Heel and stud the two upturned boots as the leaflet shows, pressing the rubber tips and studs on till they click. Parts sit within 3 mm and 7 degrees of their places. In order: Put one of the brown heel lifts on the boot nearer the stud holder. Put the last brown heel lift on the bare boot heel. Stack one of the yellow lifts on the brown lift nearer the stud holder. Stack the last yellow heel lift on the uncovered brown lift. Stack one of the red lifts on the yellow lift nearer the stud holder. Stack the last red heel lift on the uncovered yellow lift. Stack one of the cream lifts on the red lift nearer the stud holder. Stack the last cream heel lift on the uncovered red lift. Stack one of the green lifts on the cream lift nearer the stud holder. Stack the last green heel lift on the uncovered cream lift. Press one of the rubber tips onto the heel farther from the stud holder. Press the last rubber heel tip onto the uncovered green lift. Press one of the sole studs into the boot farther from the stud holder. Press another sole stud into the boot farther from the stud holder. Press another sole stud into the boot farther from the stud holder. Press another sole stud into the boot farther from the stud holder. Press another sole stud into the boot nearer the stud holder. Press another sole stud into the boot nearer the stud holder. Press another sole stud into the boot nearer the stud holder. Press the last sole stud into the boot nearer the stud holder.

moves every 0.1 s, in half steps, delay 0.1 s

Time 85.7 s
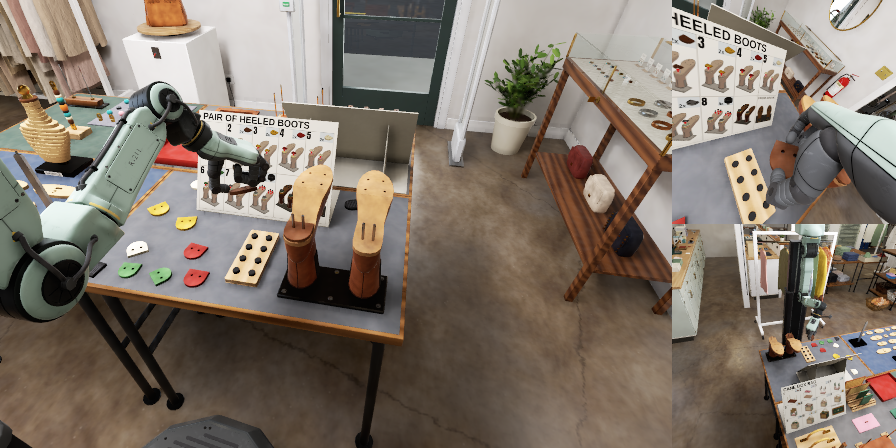C540 R447619424499600501588501547031t522522633i521590634m508554576r487551568e405585325

R565442457500470498500
R565452461502470500500
R562464464504474503500
R556476468507480507500
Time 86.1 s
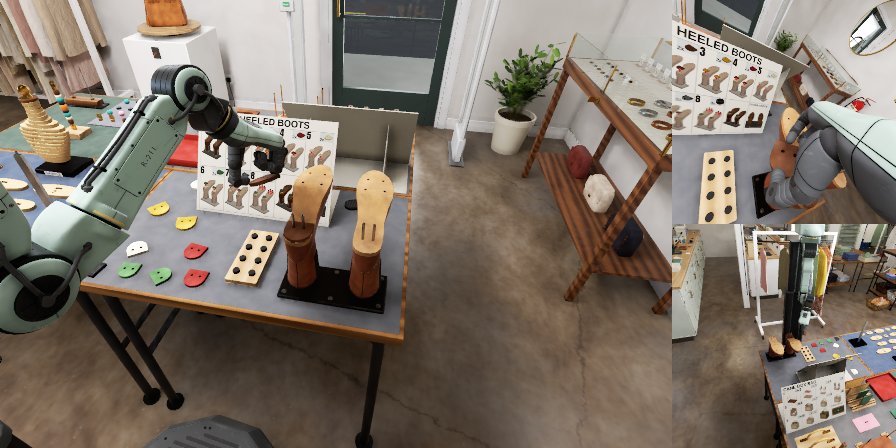C540 R461607415498600502574500567031t522522633i521590634m508554576r487551568e404585322

R551484471509482509500
R551490473510482511500
R553496473512484513500
R553498473512484517500
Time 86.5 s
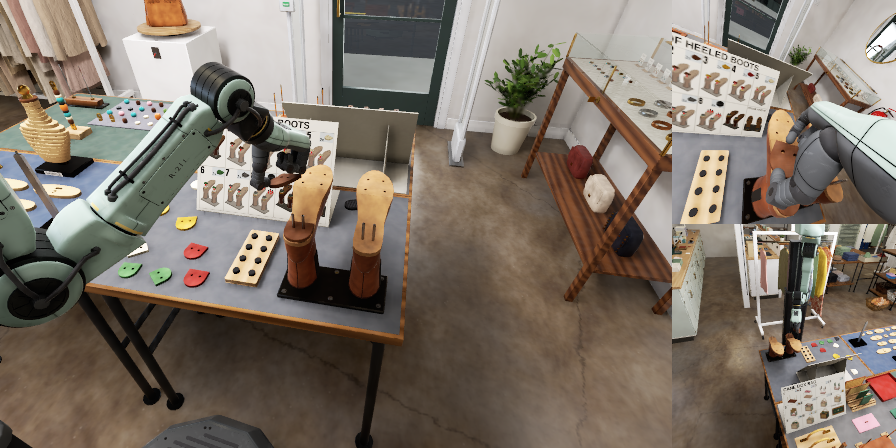C540 R472604409489599508564501577031t522522633i521590634m508554576r487551568e405585325

R557502470513482519500
R565504469515480520500
R572506466513480522500
R578508463513478524500
